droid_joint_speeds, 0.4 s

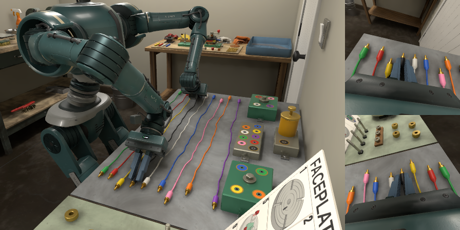R joints 96 27 -137 113 75 -100 0, 352 -301 15, 0 -79 -62, -100 0 0, 12. L joints 97 33 -140 115 70 -99 -2, 347 341 15, 0 80 -60, 100 0 0, 11. Torso joints 407. Base. Camera 657 -809 484, -33 84 -44, 93 36 0

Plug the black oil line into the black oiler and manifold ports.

[0.24, 0.24, 0.18, 0.08, 0.24, -0.02, -0.10, 1.00, 0.23, 0.18, 0.22, 0.04, 0.34, -0.04, -0.06, 1.00, 0.001, 0.001, 0.000, 0.000]
